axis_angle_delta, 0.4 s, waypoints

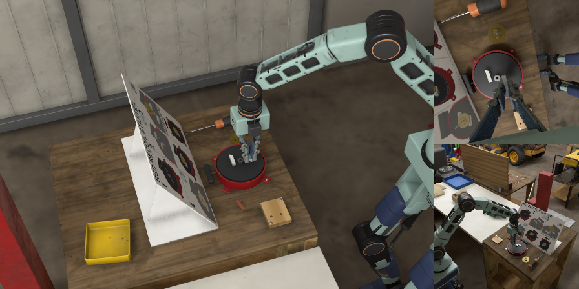R 544 -192 84, 0 0 -100, -100 -2 0, 9. Base. Camera 886 922 1434, -14 -65 -75, -97 26 -4

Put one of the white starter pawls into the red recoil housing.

position: 0.1 0.1 -0.6; rotation: 0.03 -0.01 -1.00 0.2; gripper: 0.0
base: 0.0 0.0 0.0
